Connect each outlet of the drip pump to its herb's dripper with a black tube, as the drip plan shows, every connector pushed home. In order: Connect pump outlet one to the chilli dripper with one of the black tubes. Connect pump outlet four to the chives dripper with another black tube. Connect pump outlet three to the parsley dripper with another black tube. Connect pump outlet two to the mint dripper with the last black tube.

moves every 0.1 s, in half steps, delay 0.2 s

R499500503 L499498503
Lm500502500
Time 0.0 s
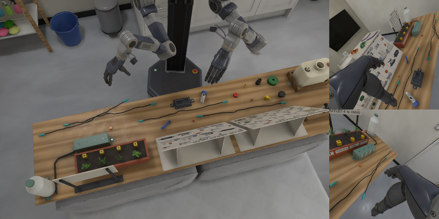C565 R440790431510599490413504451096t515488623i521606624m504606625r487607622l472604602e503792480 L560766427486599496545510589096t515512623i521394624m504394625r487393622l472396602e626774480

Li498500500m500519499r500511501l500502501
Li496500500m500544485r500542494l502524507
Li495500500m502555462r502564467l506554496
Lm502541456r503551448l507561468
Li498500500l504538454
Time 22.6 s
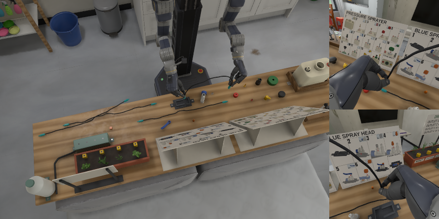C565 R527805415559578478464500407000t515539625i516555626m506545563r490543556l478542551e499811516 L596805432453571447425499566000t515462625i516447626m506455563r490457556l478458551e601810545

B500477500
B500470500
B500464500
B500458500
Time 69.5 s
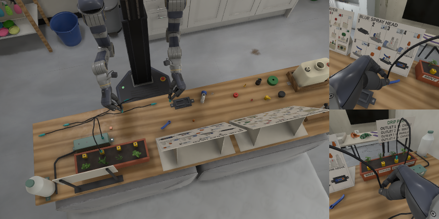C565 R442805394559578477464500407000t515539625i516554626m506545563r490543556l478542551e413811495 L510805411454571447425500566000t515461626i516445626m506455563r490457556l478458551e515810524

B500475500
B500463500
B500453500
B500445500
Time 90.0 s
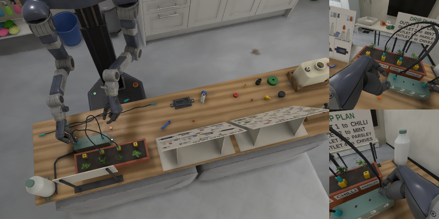C565 R382823354560573467456495410000t515540625i516555627m506545563r490543556l478542551e354810470 L424810379449571451430500572007t515469624i516438625m507456574r490460566l479461559e454810491

Rm500499505r500499504l501499503
Ri502487496m500499504r500499504l500499503
Rm500500503l500499503
Rr500499502
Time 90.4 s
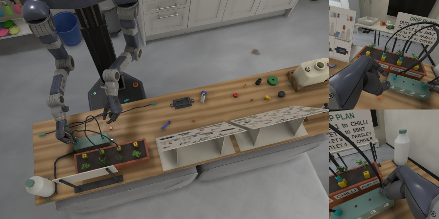C565 R382823354560573467456495410000t515540625i516555626m506544567r490542559l479541554e354810470 L424810379449571451430500572007t515469624i516438625m507456574r490460566l479461559e454810491

R501508502
R501502502m500500501
R501502502t500506498i501493498m500500502r500500501l501500501
Rt500498499i500501499m500500503r500500502l500500502
Rt500493499i499506499m500500504l501499503
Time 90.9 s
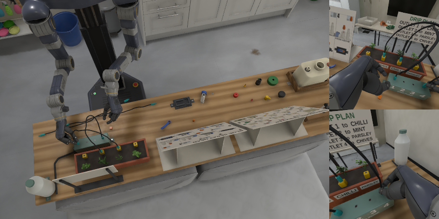C565 R382823354560573467456495410000t515540625i516555626m506544569r490541562l478540556e354810469 L424810379449571451430500572007t515469624i516438625m507456574r490460566l479461559e454810491

Rt500493499i499508499r500500502
R502502504t499494499i499509497r500500502l500500502
Rt500497500i500505499l500500501
Rt500499500i500501500r500500501
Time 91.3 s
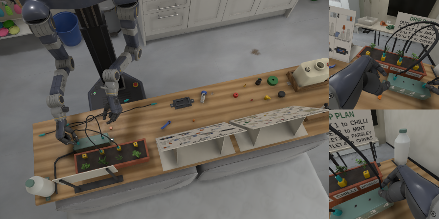C565 R382823354559574468456496410001t515534624i516558626m506544574r490541564l479539559e354810469 L424810379449571451430500572007t515469624i516438625m507456574r490460566l479461559e454810491

hold
Rt500501500i500499501
hold
hold
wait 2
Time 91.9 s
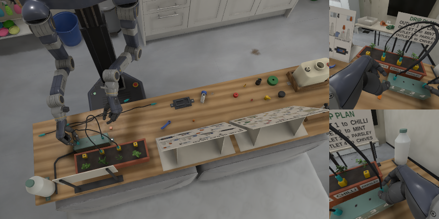C565 R382823354559574468456496410006t515532624i516562626m506544574r490541566l479539560e354810469 L424810379449571451430500572007t515469624i516438625m507456574r490460566l479461559e454810491

R503496501
R504496500501500497500t500504500i500495500
R503496501
Rt500504500i500494500
Rt500504500i501494500
Rt500504500i501494500
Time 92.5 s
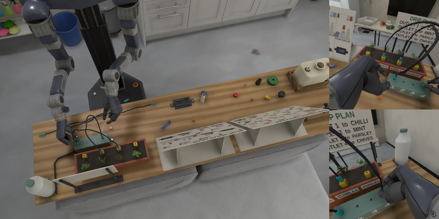C565 R383823354560573468456497410000t515535624i516558626m506544574r490541566l479539560e355810469 L424810379449571451430500572007t515469624i516438625m507456574r490460566l479461559e454810491

Rt500504500i501493499
Rt500506500i501493498
Rt500507499i501497499
Rt501511496i502488496
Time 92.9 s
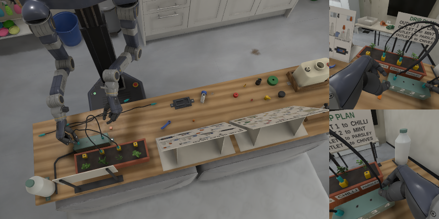C565 R383822354560573468456497410000t515537625i516554626m506544574r490541566l479539560e355810469 L424810379449571451430500572007t515469624i516438625m507456574r490460566l479461559e454810491

Rt503527488i506470486m500500497r500500498l500500498
R501500502t505540476i509456472r500500497l501500497
Rt506544472i511454468m500500497
Rm500500497r500500497l501501497
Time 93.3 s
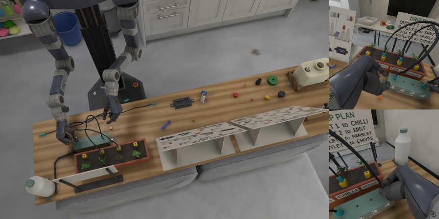C565 R383822354560573468456497410000t516539625i516553626m506544572r490541565l479539559e355810469 L424810379449571451430500572007t515469624i516438625m507456574r490460566l479461559e454810491

R501502502t506543473m500500497r500500497
R499504503m500500497l500500498
R497512504m500500497r500500497l500500498
R496522505m500500497l500500498
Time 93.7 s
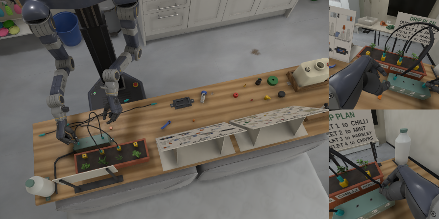C565 R383823354560573468456497410000t516540624i516553626m506544569r490541561l479540555e355810469 L424810379449571451430500572007t515469624i516438625m507456574r490460566l479461559e454810491

R497532506m500500497r500501497l500501498
R497540506t505539477i510457472m500500497l500501498
R498546505t504535481i508461477m500501498
R501550506t503530485i507466481r499501499l500501499
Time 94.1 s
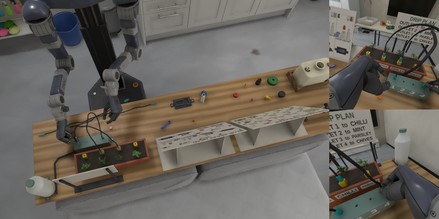C565 R382824354561572466456495410000t516540624i517553626m507544565r491541558l479540553e354810470 L424810380449571451430500572007t515469624i516438625m507456574r490460566l479461559e454810491

Rt502526489i505471486m500500501r499501500l500501500
R498544505t501521492i504476490m500499502r499500501l500500501
Rt500515495i502482493m500499503r500500503l501499502
Rt499510497i501488496m500500503l501499503
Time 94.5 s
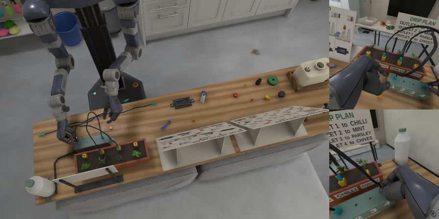C565 R382825354561571465456494410000t517539625i517553626m506545564r490542557l478541552e354810471 L424810380449571450430500572007t515469624i516438625m507456574r490460566l479461559e454810491

Ri499489496m500500504r500499503
Rt496512496i495488495l500499502
Ri500488496r500499502
Rt499510497i501489496m500500501l500500501
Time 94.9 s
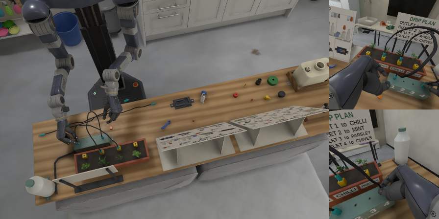C565 R382825354562571465456494410000t517538625i518553626m506544568r490541560l479540555e354811471 L424810380449571451430500572007t515469624i516438625m507456574r490460566l479461559e454810491

Rt500510497m500500501
Rr500500501l501500501
hold
hold
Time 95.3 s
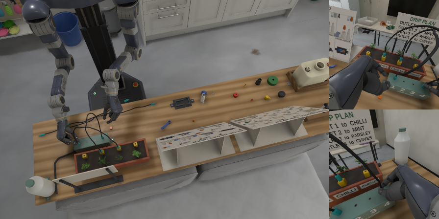C565 R382825354561571465456494410000t517538625i517554626m506544570r490540562l478540556e354811471 L424810380449571451430500572007t515469624i516438625m507456574r490460566l479461559e454810491

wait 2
R499536507
R499528507
R500518504
R500508504
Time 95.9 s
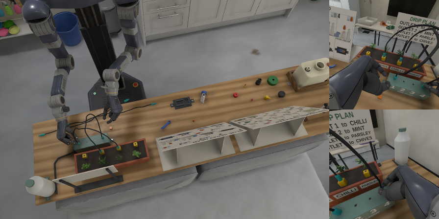C565 R382825354561571465456494410000t517538625i517554626m506544570r490540563l479539557e354811471 L424810380449571451430500572007t515469624i516438625m507456574r490460566l479461559e454810491

R500500504m500500501
R501498502
R499498503t499506498i501493498m500500501r500500501l500500501
Rt499499499i500501499m500500502r500500502l500500502
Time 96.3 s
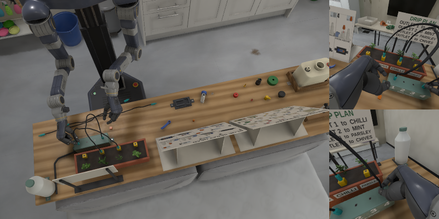C565 R383824354561573467456496410000t516538625i516554626m506544570r490540563l479539557e354811470 L424810379449571451430500572007t515469624i516438625m507456574r490460566l479461559e454810491

Rt499495499i499507499m500500503
Rt499494500i499508499r500500502l500500502
Ri499507499r500500502
Rt500498500i500503500
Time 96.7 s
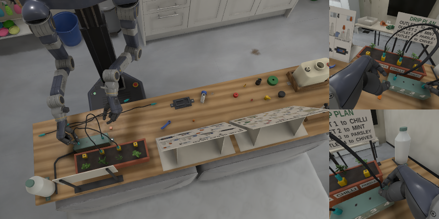C565 R382824354560573468456497410000t516537624i516556626m506544573r490540564l479539558e354811470 L424810379449571451430500572007t515469624i516438625m507456574r490460566l479461559e454810491

R501498502
R501498502t500499500
R496496505 L507500505503502496500
R489492508 L515500510504502491500
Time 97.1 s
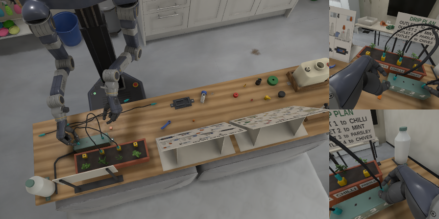C565 R382824354560573468456497410005t515532624i516562625m506544574r490540566l478539560e354810470 L424810379449571451430500572007t515469624i516438625m507456574r490460566l479461559e454810491

R478482514 L525498516508504485500
R472470520501500502500 L532498521512506480500
R469464523501498506500 L541498526514506475500
R473464526500496513500 L547500529518506470500
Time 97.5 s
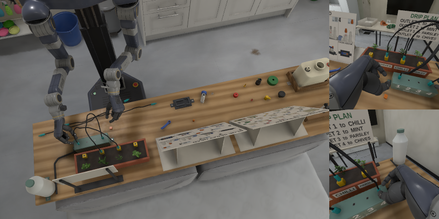C565 R379821356560573468456497410006t515532624i516562625m506544574r490540566l478539560e354811471 L428810382455577456432503574007t515469624i516438625m507456574r490460566l479461559e454810491

R482470526502494520500 L548500531520508469500
R493478524503492526500 L548498531518508470500
R503484523504488532500 L549500532517508468500
R511490524505488534500 L549502532519508467500
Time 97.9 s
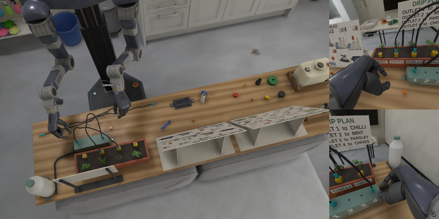C565 R373815362552580471460493409006t515532624i516562625m506544574r490540566l478539560e354811472 L439811388472591469438507578007t515469624i516438625m507456574r490460566l479461559e454810489

R511494524503490535500 L548502531520508469500
R511496524503488535500 L548500531518508470500
R511496524503488535500 L548502531517508468500
R511494524503488535500 L548504531519506467500
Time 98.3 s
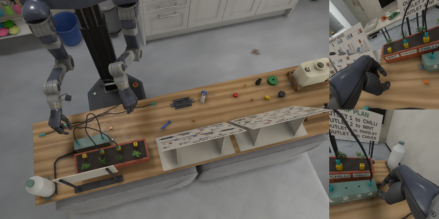C565 R374813367531592477471486405006t515532624i516562625m506544574r490540566l478539560e354811470 L451811396493598483445510583007t515469624i516438625m507456574r490460566l479461559e455810489

R511496524505488534500 L547502532520506469500
R511496524505490534500 L547502532518508470500
R511496524503490535500 L547504532517508468500
R512498526503488535500 L547504532519508467500
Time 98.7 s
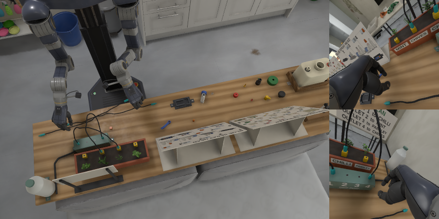C565 R376813372508598481484483403006t515532624i516562625m506544574r490540566l478539560e354810469 L463812403517599497452511587007t515469624i516438625m507456574r490460566l479461559e456810489

R510500527503488535500 L547504532520508469500
R509502525503490535500 L549506532518508470500
R511504524506490536500 L548504531517508468500
R511504524506488536500 L547504532519508467500
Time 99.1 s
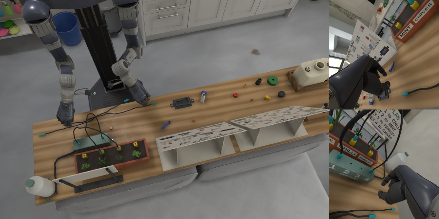C565 R377813377482597483497482402006t515532624i516562625m506544574r490540566l478539560e355810469 L475813410540591509461508592007t515469624i516438625m507456574r490460566l479461559e456810493

R509502525503488535500 L547506532519508467500
R510504527503490535500 L547506532518506470500
R510504527505490534500 L543506529515506474500
R509504525505488534500 L537506526513506477500
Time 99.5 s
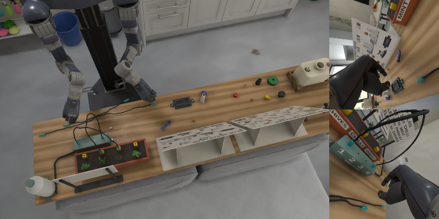C565 R378813382458589483510486401006t515532624i516562625m506544574r490540566l478539560e355810469 L486814417562577518468504595007t515469624i516438625m507456574r490460566l479461559e455811500

R509506525503488535500 L526504518508504482500
R507506526503490535500 L516500512505504488500
R506506524504490529500 L507500508
R506504520503492523500
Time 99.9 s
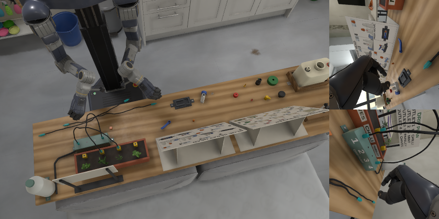C565 R380814388437575481521493402006t515532624i516562625m506544574r490540566l478539560e354810469 L494814422574564521472500596007t515469624i516438625m507456574r490460566l479461559e454810506

R503502514501494518500
R502500508500496513500
R500500504
hold
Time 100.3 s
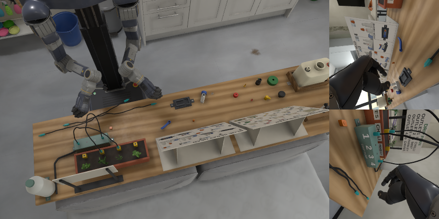C565 R380814391426564478527499404006t515532624i516562625m506544574r490540566l478539560e354810470 L495814422575563521473500596007t515469624i516438625m507456574r490460566l479461559e454810508

hold
hold
hold
R498500501 L498498501
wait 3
B500495500
B499483499
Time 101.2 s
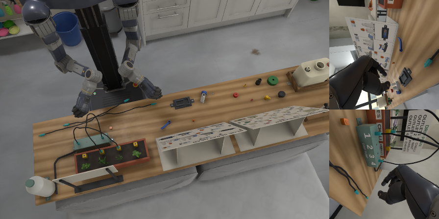C565 R380814391425563479527500404006t515532624i516562625m506544574r490540566l478539560e354810470 L495814422575563521473500596007t515469624i516438625m507456574r490460566l479461559e454810508

B497469499
L488496499501500497500 B496462499
L487494500 B497465499
R496498502 B498478499
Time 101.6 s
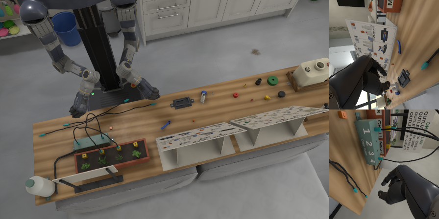C565 R375814390425562479527500404006t515532624i516562625m506544574r490540566l478539560e347810469 L489815421574564521473500596007t515469624i516438625m507456574r490460566l479461559e447810506

hold
hold
hold
hold
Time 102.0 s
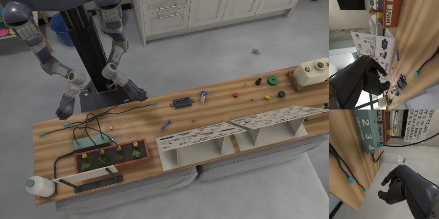C565 R360815388426564479527500404006t515532624i516562625m506544574r490540566l478539560e336810467 L475813419576562521473500596007t515469624i516438625m507456574r490460566l479461559e436810505

hold
hold
hold
hold
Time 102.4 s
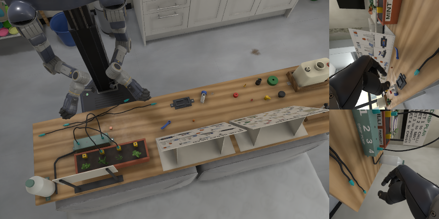C565 R364814389425563479527500404006t515532624i516562625m506544574r490540566l478539560e337810468 L478814419575563521473500596007t515469624i516438625m507456574r490460566l479461559e437810505

hold
hold
R499510503 L499510503
R499524503 L499524503
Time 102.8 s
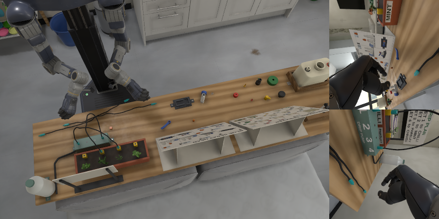C565 R363814389425563479527500404006t515532624i516562625m506544574r490540566l478539560e337810467 L478814419575563521473500596007t515469624i516438625m507456574r490460566l479461559e437810505

R501542502 L501540502500498500500
R501554502 L501554502
R501560502500502500500 L501560502
R501556502 L501558502
